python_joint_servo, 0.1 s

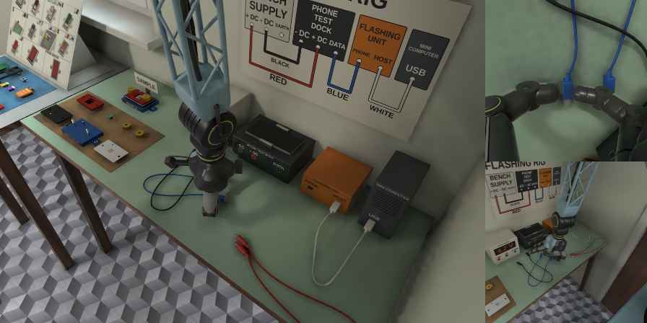R joints 16 46 10 125 -2 3 -46, 602 -27 19, 13 11 -98, 76 63 17, 14, tips 0 -20 157, 30 123 158, 0 17 159, -30 120 161. Torso joints 579. Camera 248 -457 676, 52 50 -69, 71 -70 3
arm.servo_j([0.273, 0.805, 0.182, 2.175, -0.043, 0.053, -0.798])
arm.gripper.move(0.014)
arm.move_thumb(0.000, -0.020, 0.157)
arm.move_index(0.030, 0.123, 0.158)
arm.move_middle(0.000, 0.017, 0.159)
arm.move_ring(-0.030, 0.120, 0.161)
torso.move(0.579)

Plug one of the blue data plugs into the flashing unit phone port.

arm.servo_j([0.278, 0.813, 0.184, 2.174, -0.045, 0.045, -0.800])
arm.gripper.move(0.008)
arm.move_thumb(0.000, -0.017, 0.158)
arm.move_index(0.030, 0.124, 0.157)
arm.move_middle(0.000, 0.015, 0.160)
arm.move_ring(-0.030, 0.125, 0.157)
